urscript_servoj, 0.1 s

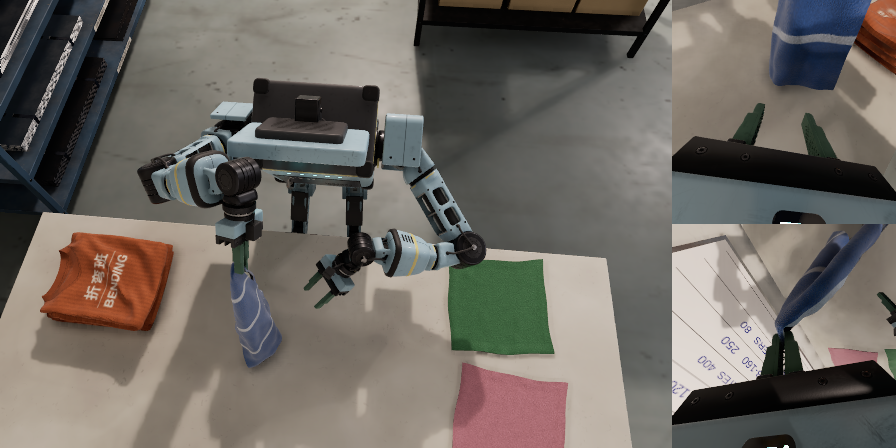R joints 149 19 -69 81 -100 107 -13, 543 -94 1344, 64 0 -77, -73 32 -61, 4. L joints 88 41 -66 131 51 -65 31, 466 33 973, 46 -60 -65, -80 -60 -2, 53. Torso joints 408. Base. Camera 962 189 2418, -45 -7 -89, -11 99 -3
servoj([2.6069, 0.3277, -1.2024, 1.4060, -1.7431, 1.8702, -0.2185]) # right
rq_move(245) # right
servoj([1.5427, 0.7089, -1.1441, 2.2817, 0.8921, -1.1305, 0.5479]) # left
rq_move(132) # left
set_torso([0.408])
set_base([0.000, 0.000, 0.0000])

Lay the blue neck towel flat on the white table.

servoj([2.6076, 0.3273, -1.2022, 1.4056, -1.7436, 1.8705, -0.2151]) # right
rq_move(255) # right
servoj([1.5336, 0.6418, -1.1711, 2.3476, 0.7183, -1.2704, 0.7605]) # left
